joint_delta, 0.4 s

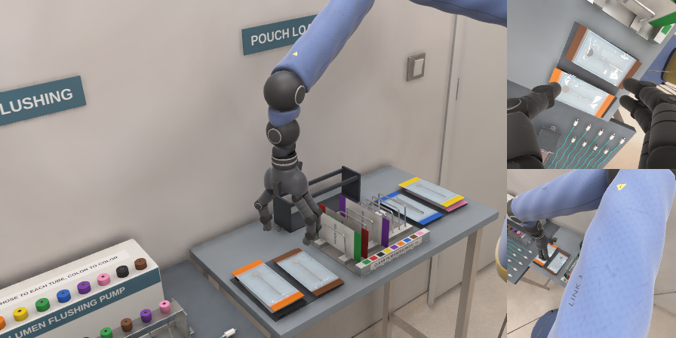R joints 104 12 -121 107 -59 5 -4, 664 44 152, -1 0 -100, -99 -12 1, 94, tips 0 -59 177, 15 57 178, -15 58 178. Torso joints 859. Base. Camera 21 936 859, 57 -69 -44, -79 -61 -6

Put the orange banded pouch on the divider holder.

R502428475436540530214501t500500500i500501500m500500500 B500500500
